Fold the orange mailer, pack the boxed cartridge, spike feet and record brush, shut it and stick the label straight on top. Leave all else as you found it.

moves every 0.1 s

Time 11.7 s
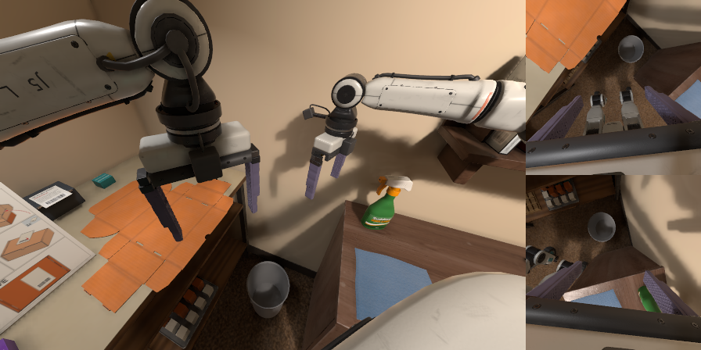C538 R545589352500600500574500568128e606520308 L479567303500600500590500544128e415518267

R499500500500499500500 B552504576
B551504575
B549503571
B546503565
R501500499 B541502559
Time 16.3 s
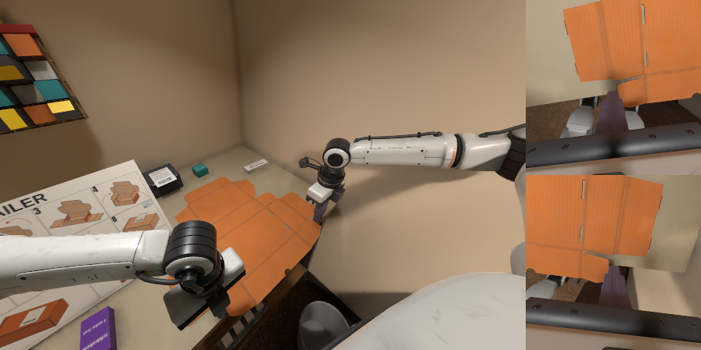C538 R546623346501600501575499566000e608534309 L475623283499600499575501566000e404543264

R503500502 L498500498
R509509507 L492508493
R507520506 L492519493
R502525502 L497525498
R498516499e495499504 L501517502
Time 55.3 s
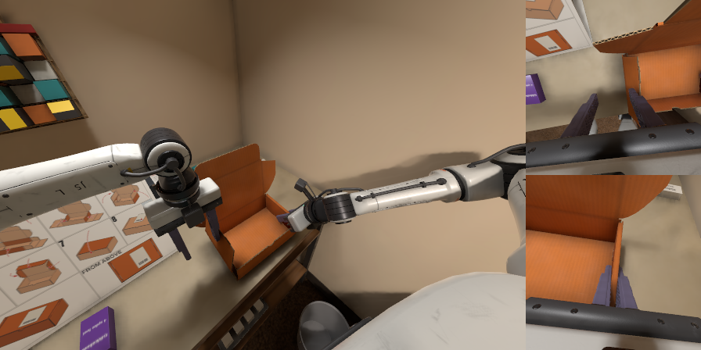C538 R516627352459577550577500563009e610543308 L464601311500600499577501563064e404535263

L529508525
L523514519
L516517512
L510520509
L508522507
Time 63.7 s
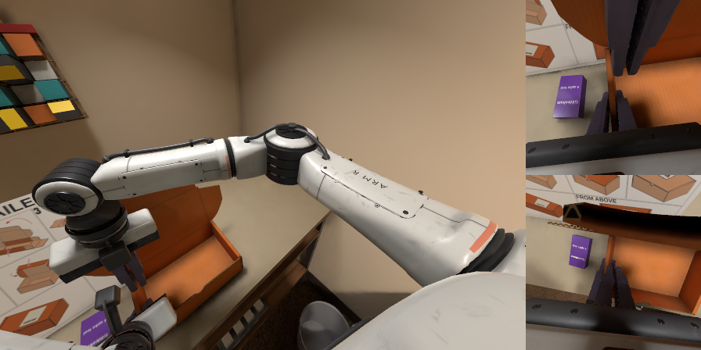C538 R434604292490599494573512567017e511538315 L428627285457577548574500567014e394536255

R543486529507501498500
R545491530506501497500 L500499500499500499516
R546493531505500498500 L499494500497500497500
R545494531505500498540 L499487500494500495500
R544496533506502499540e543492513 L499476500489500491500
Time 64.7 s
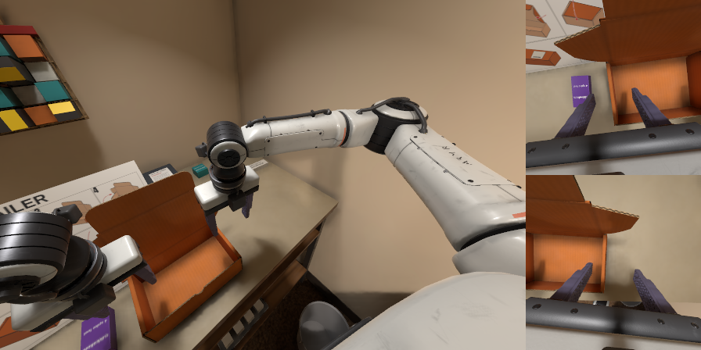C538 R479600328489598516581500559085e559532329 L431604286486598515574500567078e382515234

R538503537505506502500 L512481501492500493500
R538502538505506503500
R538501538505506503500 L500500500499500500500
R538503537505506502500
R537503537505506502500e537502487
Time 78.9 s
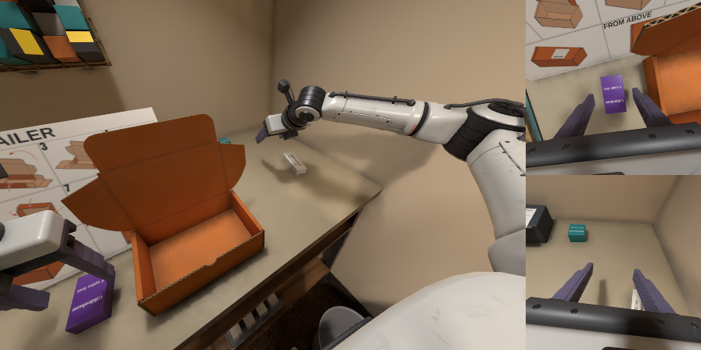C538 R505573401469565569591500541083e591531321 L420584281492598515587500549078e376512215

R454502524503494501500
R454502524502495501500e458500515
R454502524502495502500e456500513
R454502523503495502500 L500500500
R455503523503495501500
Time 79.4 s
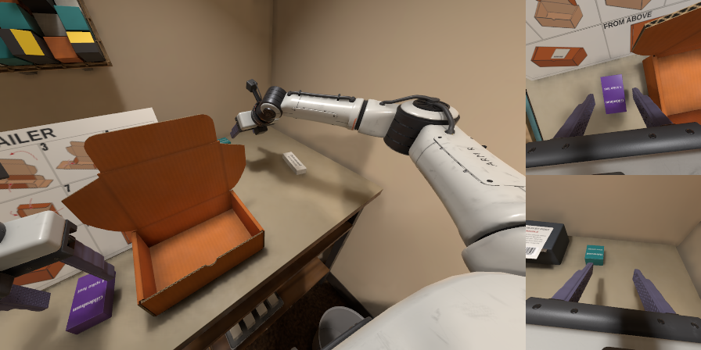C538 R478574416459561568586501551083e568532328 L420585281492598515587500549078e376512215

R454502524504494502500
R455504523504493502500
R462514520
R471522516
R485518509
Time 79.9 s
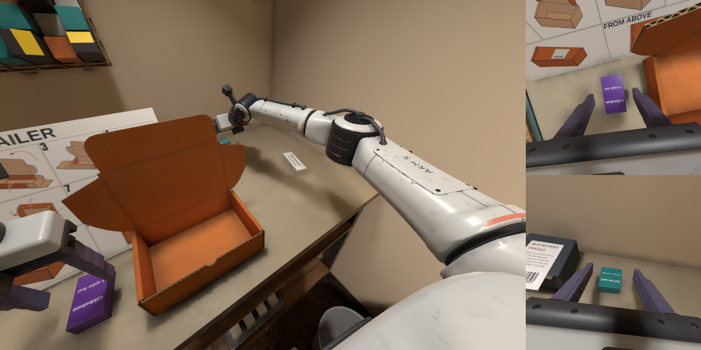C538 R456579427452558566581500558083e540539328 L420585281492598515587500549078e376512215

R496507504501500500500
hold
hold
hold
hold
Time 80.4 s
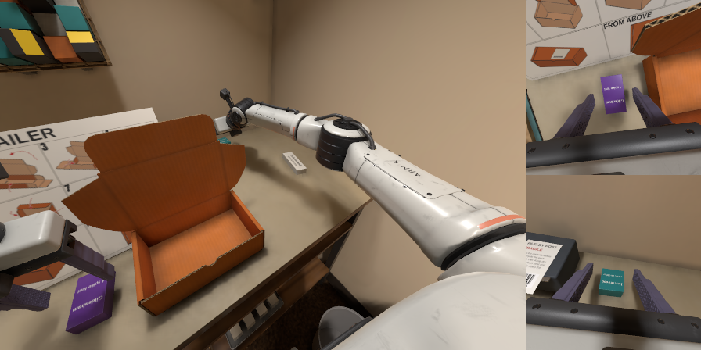C538 R455581428452557567581500558083e538540327 L420585281492598515587500549078e376512215

R501522499
R502541499500499500500
R501537500
R500520500500500501460
R500509499500500500460
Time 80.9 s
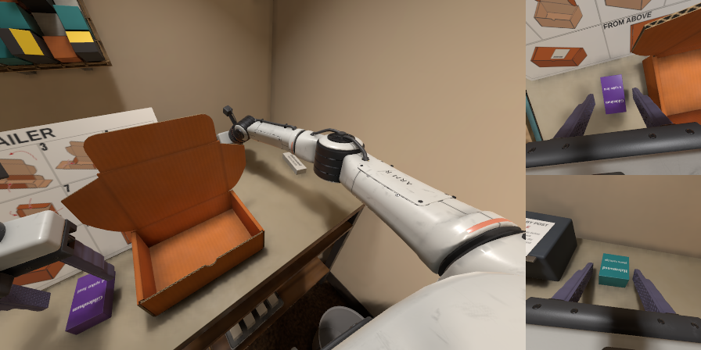C538 R455594427452557566581500559083e537547327 L420585281492598515587500549078e376512215

R501504500500500500460e499498501
hold
R500499500500500500472
hold
R500496499
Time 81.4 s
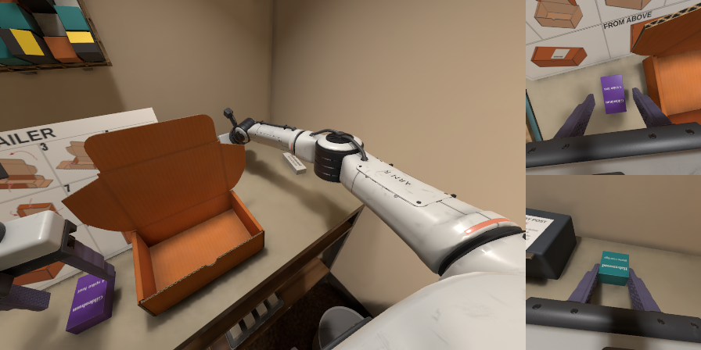C538 R455596427452557566581500559054e537547327 L420585281492598515587500549078e376512215

R503480496
R509465491
R517472481
R525488471500501500500 L500500500500500501500
R529497466
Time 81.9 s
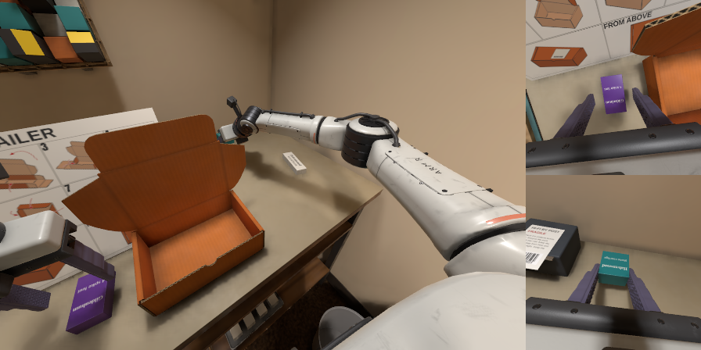C538 R462584419453557567581499558054e554539329 L420585282491598515587500549078e376512215

R531499463e551494497
R532501462499500500500e548496494
R533501461499501500500e545498491
R533501461e544500488
R532501462e541500486
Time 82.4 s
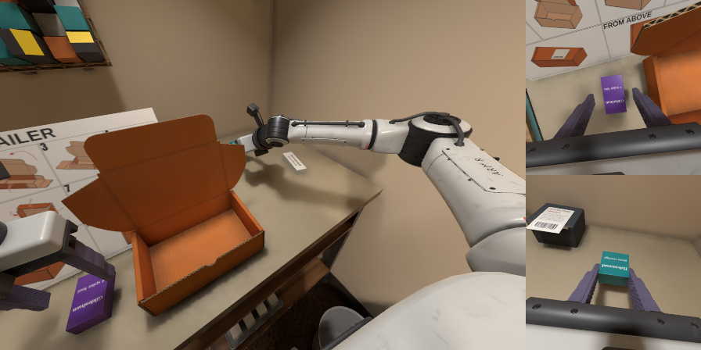C538 R478584401453557568582500557054e581538325 L420585282491598515587500549078e376512215

R532502462499501500500e539499484
R532503462
R527514469499501499500
R519528478
R511530487
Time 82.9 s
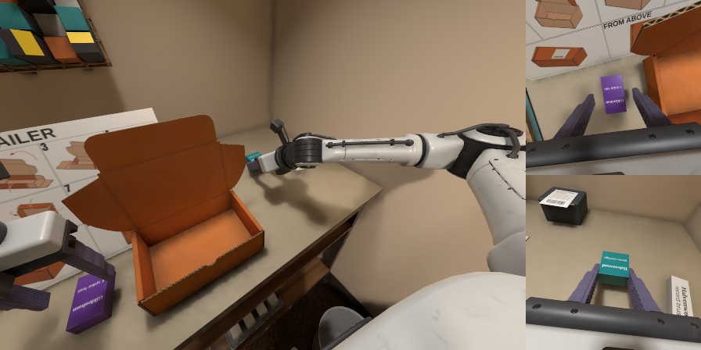C538 R495590381455557568583500556054e598540317 L420585282491598515587500549078e376512215

R504520495500500500516
R501510499
hold
hold
hold
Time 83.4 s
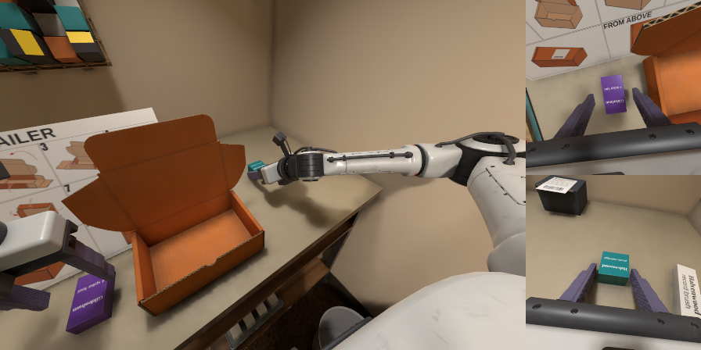C538 R496595380455557568583500556070e598543317 L420585282491598515587500549078e376512215

R500500502493500495500
R499500503484500489500
R498499502481500487500e475486515 L500500500
R498499499487500492500
R500501498495500497500
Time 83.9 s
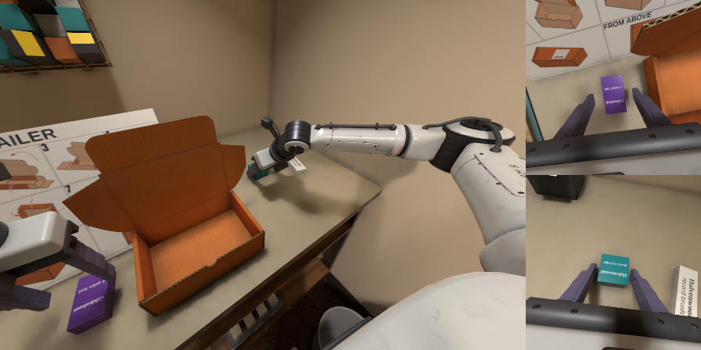C538 R495596380464577553583500556070e591538321 L420585282491598515587500549078e376512215

hold
hold
R500502502488500492500
R500503502476500483500
R497502500473500482500
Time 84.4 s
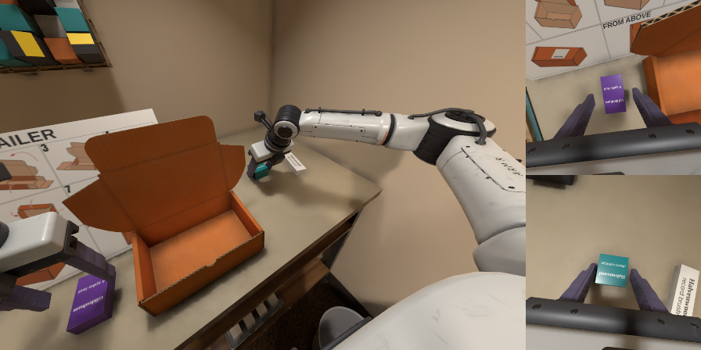C538 R496597381475589538583499556070e581535325 L420585282491598515587500549078e376512215

R498504499475500483500
R500503499481500487470
hold
R501500500
hold
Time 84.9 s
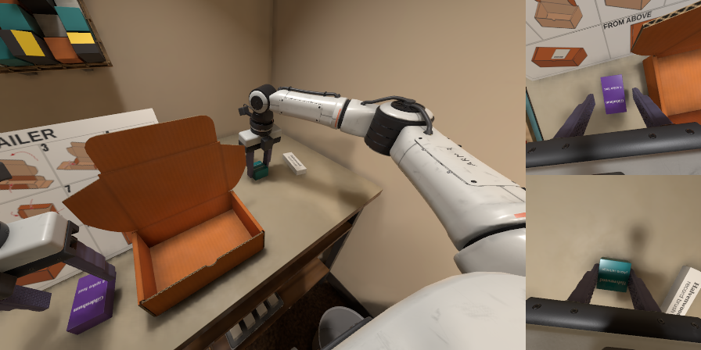C538 R495598380492599512583500556054e562533329 L420585282491598515587500549078e376512215

R500500501500500500500
hold
R500490500
R500467500
R502451495e501476497
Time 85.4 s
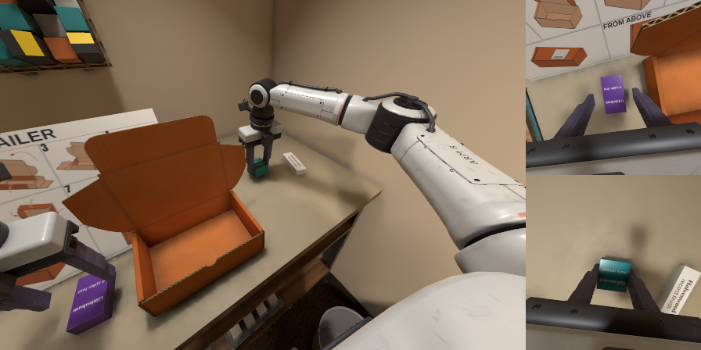C538 R495591380492599512583500556054e561530329 L420585281491598515587500549078e376512215

R507451485e510475495
R513463473
R518481460
R522494452
R523499449
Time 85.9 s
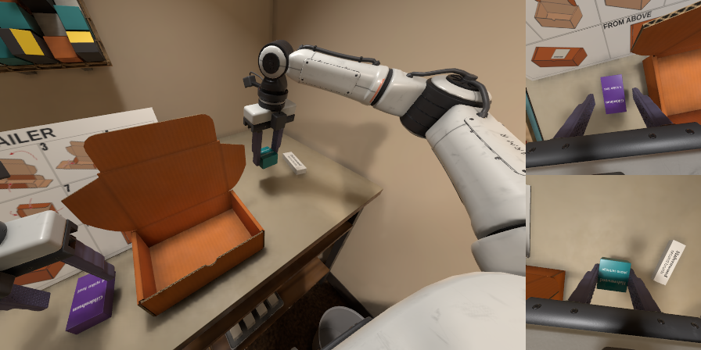C538 R503575364492599513583499556054e576523325 L420584282491598515587500549078e376512215

R522500449e535498488
R522501448
R514501448
R500501448
R483501451
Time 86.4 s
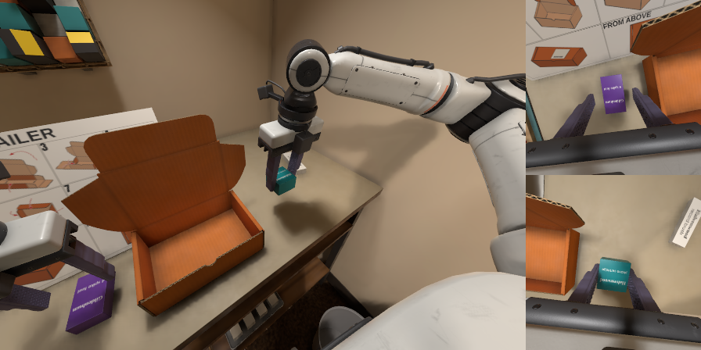C538 R511574338492599513583499556054e589522320 L420585282491598515587500549078e376512215

R467500458
R458500464e457486512
R456500466e453485509
R455500467e451486506
R455501467
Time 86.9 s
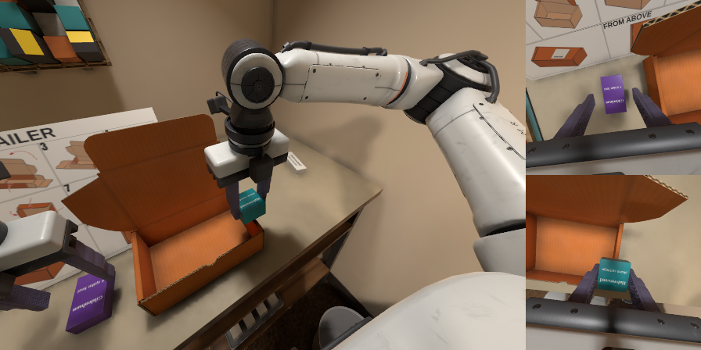C538 R489574315493599512583499556054e566515325 L420585281491598515587501549078e376512215

R456500467
R456500467500500501500
R464500473
R482500487
R496499498
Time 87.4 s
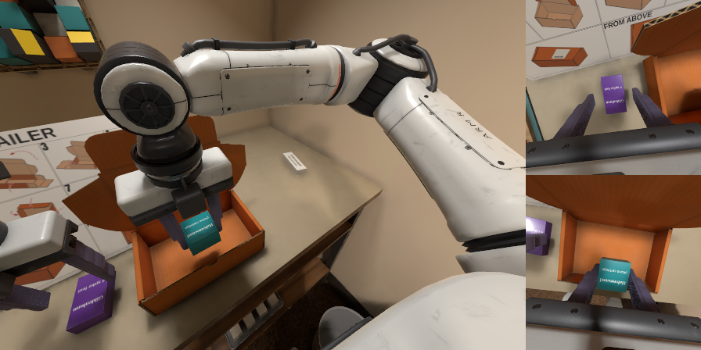C538 R470575301493599512583499556054e543511324 L420585282491598515587500549078e377512215

hold
hold
R500500500
R500503500 L500501500
R500520500 L500510500
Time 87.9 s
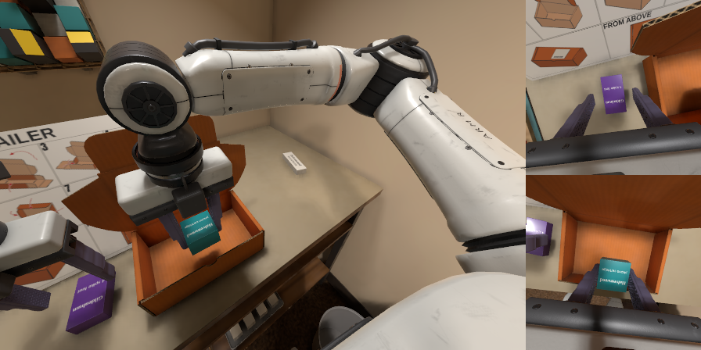C538 R470575301492599512583500556054e543512324 L420585282491598515587500549078e376512215

R500540500e498516505 L500521500
R500547500 L500524500
R500541499 L500521499
R500527499 L500516499
R500513500 L500511500
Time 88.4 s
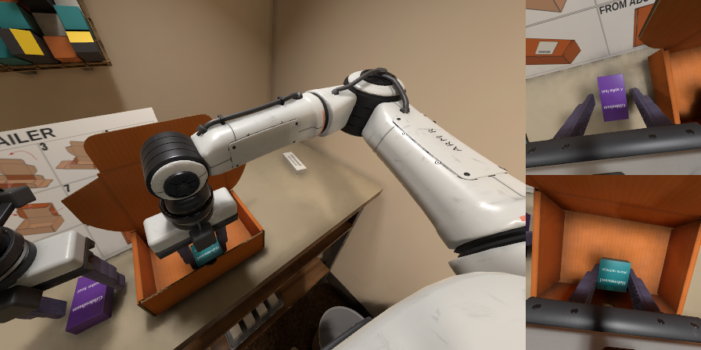C538 R470595301492599512583500556054e541521326 L420595281491598515587500549078e375516217

R500504500 L500506500
hold
hold
R500501500500500500512 L500500500500500500460
L500500500500500500460
L500500500500500500460
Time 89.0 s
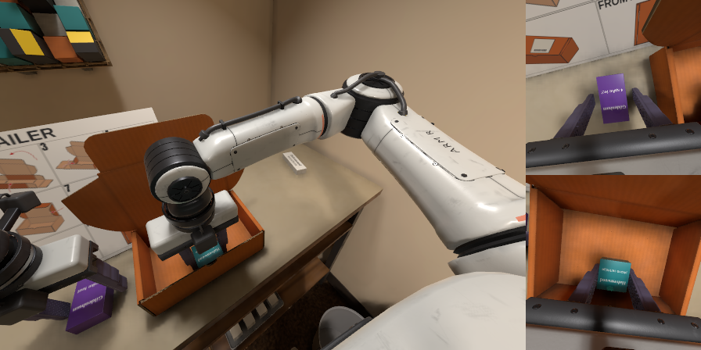C538 R470596301492599512583500556054e542522326 L420597281491598515587500549068e375517218

L500500500500500500467
hold
hold
R500497500 L500497500
R500479500 L500480500e502489495
R501457502 L501460501e504482493
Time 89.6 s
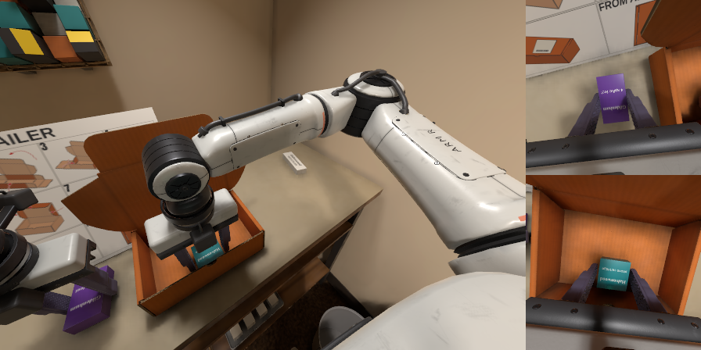C538 R470593300492599512583500556066e542520326 L420594281491598515587500549049e376515217

R510451507 L506452504e507479498
R520457515500500500503 L513456509e511478509
R531473525500502500500 L526469516500499500500e517478524
R539489532500503499500 L536484522500497500500e522480537
R542499534500503499500 L541494526500496500500e527484543
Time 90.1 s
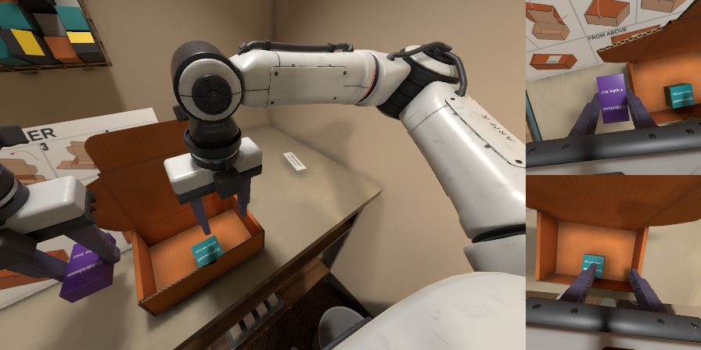C538 R480575309492599512584500554069e559514326 L428575286491598515586500550049e383503226

R543501535500503500500 L543498527500496500500e530487542
R543500535500503500500 L542500526501497500500e532490539
R543500535500503499500 L540500525501498499500e531493535
R543500534501503499500 L526499516501498499500
R542500534501503499500 L509499506
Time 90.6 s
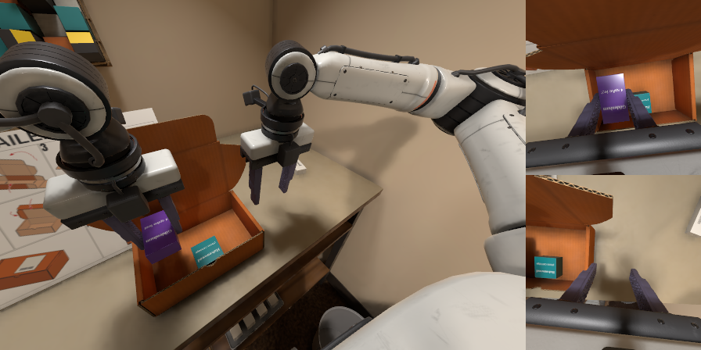C538 R506575330492599513587500549069e585520321 L451575300490598514583501556049e399498245

R542500534501503499500
R541500536501503500500
R535501541501504500500e522506488
R528503546500504499500
R516504551501504499500
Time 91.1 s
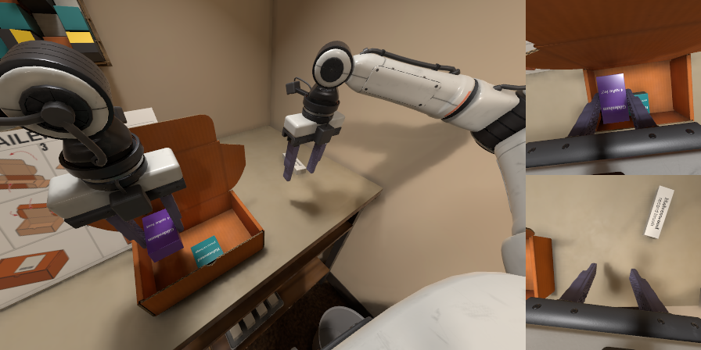C538 R526575352493599513590500544069e599525315 L451574301490598515583500556049e399499245

R507505553501504500500
R502506555501504500500
R500506555501504500500
R499506555502505499500e470498514
R499507555502505500500e466497514
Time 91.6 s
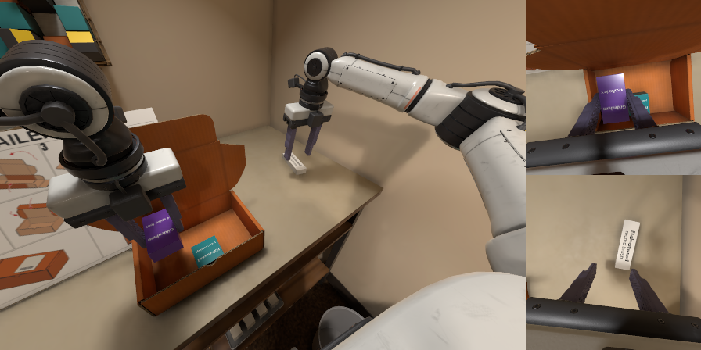C538 R529578381495599513593500537069e587526322 L451574301490598515583500556049e399498245

R499515548502504500500
R499524538
R498519522
R498507508
hold
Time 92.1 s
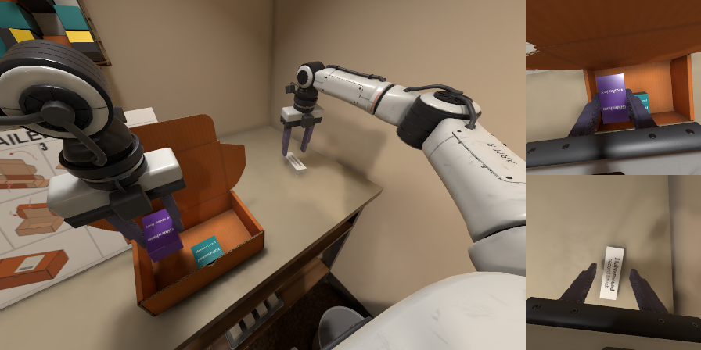C538 R529586397495599514594500533069e575528326 L451574301490598515583500556049e399498245

R498500500501501500500
hold
R499500500
hold
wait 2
R499499500
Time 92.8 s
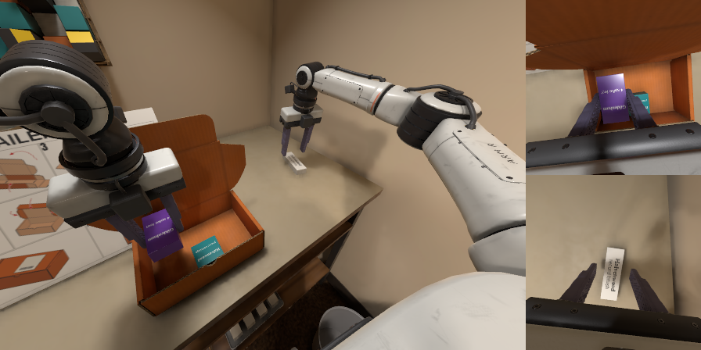C538 R529586398495599515595500533069e575528326 L451574301490598515583500556049e399498245

hold
hold
hold
R500510501 L497522505500501500500
R500519501 L494543510
R500522501 L496548508
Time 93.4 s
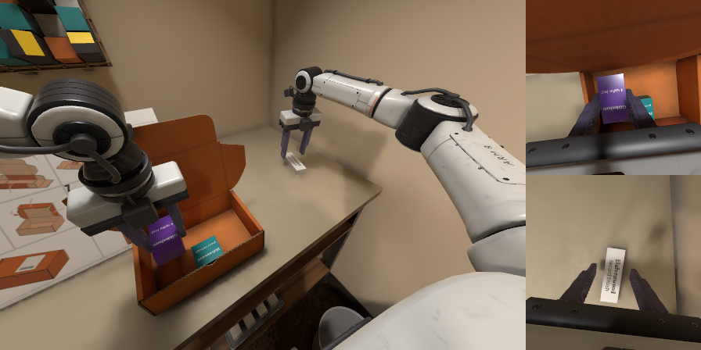C538 R529590398495599515595500533069e575530327 L450584303490598514583500556049e398503248

R500517500 L499539502
R500513499 L501525499e501508506
R500510500500500500460 L501512500500500500510
R500506500500500500460 L500504500
R500502500500500500460
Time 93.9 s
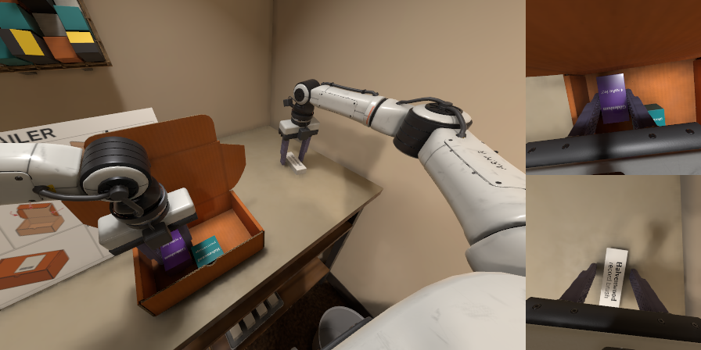C538 R528597398495599515595500533063e575533327 L450596304490598515583500556049e398508251

R500500500500500500462
hold
hold
R500497500 L500496500
R500478500 L500477500
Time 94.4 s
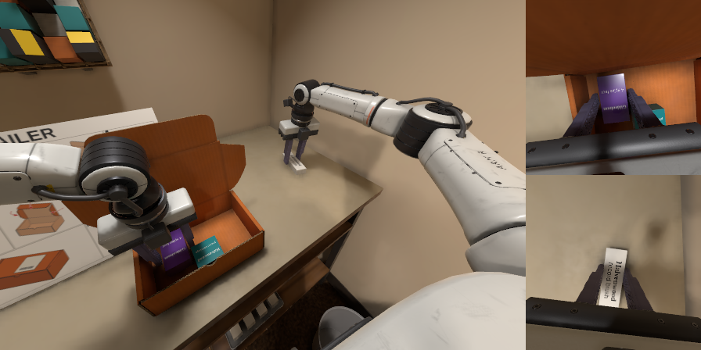C538 R529597398495599515595499532039e575533327 L450596303490598514583500556059e398508251

R499458498e498480498 L500456500
R498451491e500476497 L500446499
R497457482 L500446499
R494472468500498500500 L495449496
R491486457499497500500 L489452491500498500480e497482480
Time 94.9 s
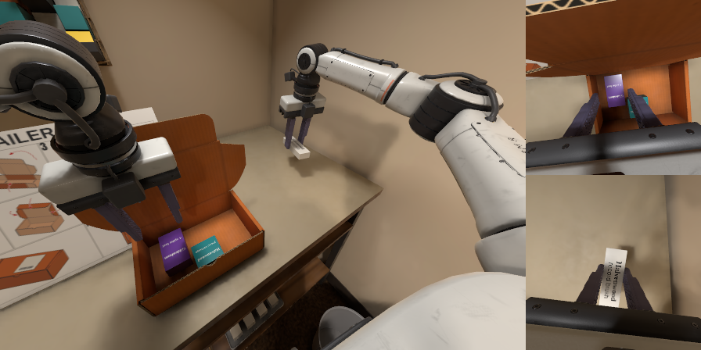C538 R527575390495599516594499534039e579524324 L449569303490598515583500556059e398498244

R490496451499497500500 L479463481499490498500e490486473
R489499449499497500500 L469473473497482497500e482493468
R489500449499497500500 L464479468497480496500e479498465
R489500450498497500500 L463481467497481497500e479500462
R489500449498497500500 L462482466497481497500e481503462
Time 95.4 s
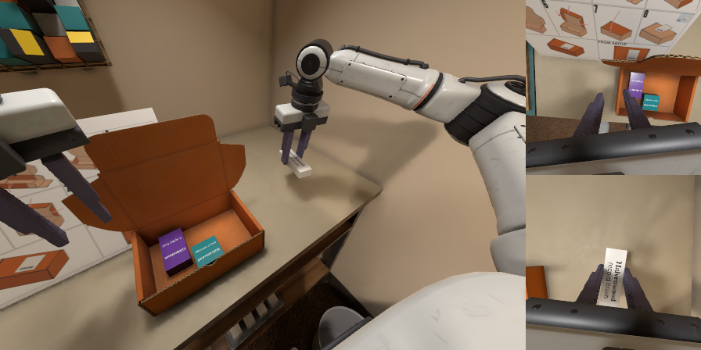C538 R521574363494599516592499539039e591524320 L432553288493599509564498577039e389494225

R489501450499497500500 L461482466497481497500e483506463
R487501450499496501500 L461481466497481497500e485508464
R484500451499496501500 L462482467496481497500e488508466
R476500456499496500500 L463484468496479497500
R466500463499496500500 L465490469497479497500
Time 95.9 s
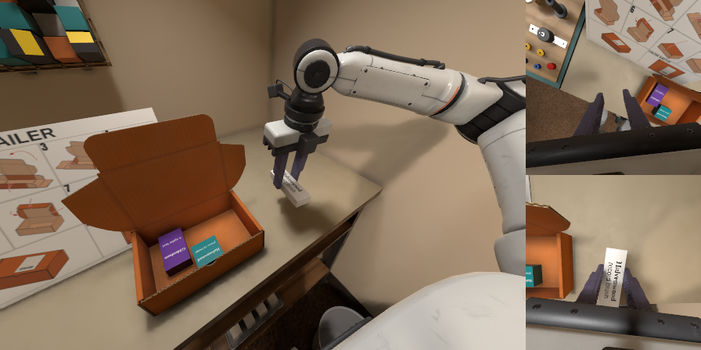C538 R514574339493599516590499544039e591522319 L414544272497600503536498593039e381499205

R458500470498496500500 L474512478498486498500
R455500475499496500500e457487512 L484532487
R454501478500495500500e455486509 L493526495
R453500479500495501500 L498509499
R454500479500496501500
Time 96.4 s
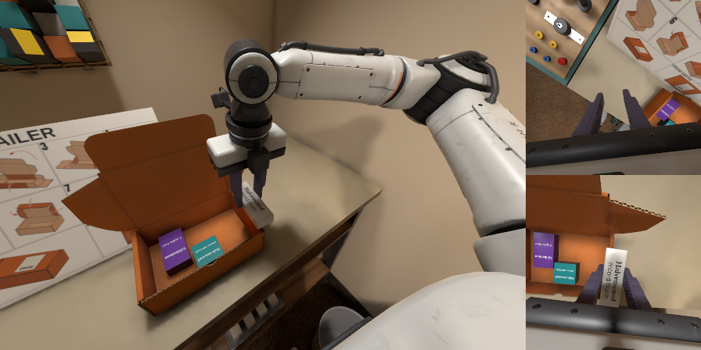C538 R488574323493599514585499552039e567516325 L404551263500600500519500598039e376507197

R457500480500496501500
R473500488500497501500
R491500496
hold
hold
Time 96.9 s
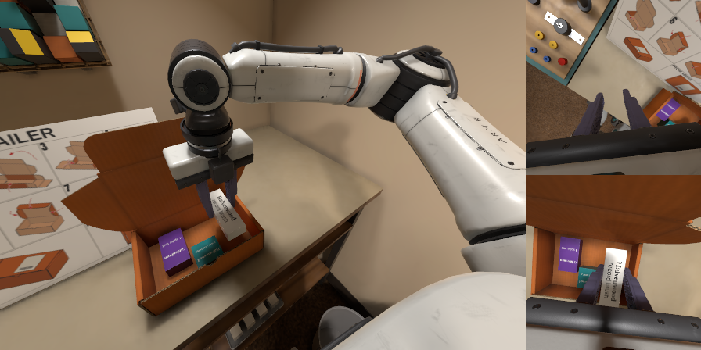C538 R476574317491599514583500555039e554515326 L404551263499600500520500598039e376507197

hold
hold
hold
R501500501
hold
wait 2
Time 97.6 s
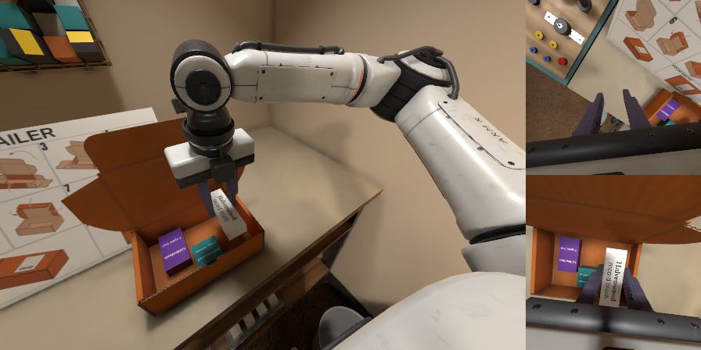C538 R477574317491599514583499555039e555515326 L404551263499600500520500598039e376507197

R497522505
R494543508
R495548506e496520505
R498540502
R500526500
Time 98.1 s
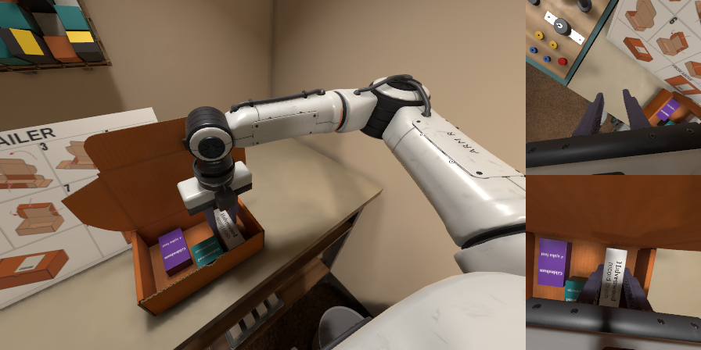C538 R475595320492599514583499555039e553523328 L404551263499600500520500598039e376507197

R500512500500500500511
R500504500
hold
hold
hold
